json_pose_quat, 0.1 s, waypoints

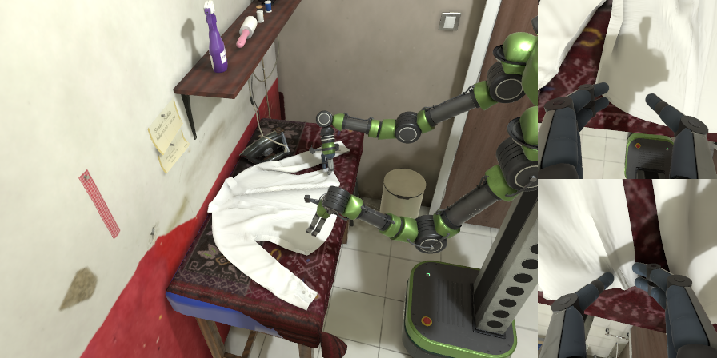R 694 -157 17, 2 -1 -100, 44 -90 1, 26, tips 0 -27 145, 12 15 147, -12 17 147. L 668 248 89, 40 8 -91, 1 -100 -8, 50, tips 0 34 146, 12 -33 146, -12 -33 147. Camera 436 1184 1233, 28 -68 -68, -95 -30 -9
{"right": {"position": [0.694, -0.157, 0.017], "rotation": [0.005, 0.974, 0.228, 0.009], "gripper": 0.026, "thumb": [0.000, -0.027, 0.145], "index": [0.012, 0.015, 0.147], "middle": [-0.012, 0.017, 0.147]}, "left": {"position": [0.668, 0.248, 0.089], "rotation": [0.042, -0.978, 0.005, -0.204], "gripper": 0.050, "thumb": [0.000, 0.034, 0.146], "index": [0.012, -0.033, 0.146], "middle": [-0.012, -0.033, 0.147]}}

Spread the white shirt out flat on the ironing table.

{"right": {"position": [0.693, -0.157, 0.013], "rotation": [0.004, 0.974, 0.227, 0.008], "gripper": 0.020, "thumb": [0.000, -0.028, 0.145], "index": [0.012, 0.007, 0.147], "middle": [-0.012, 0.009, 0.146]}, "left": {"position": [0.669, 0.248, 0.089], "index": [0.012, -0.034, 0.146]}}
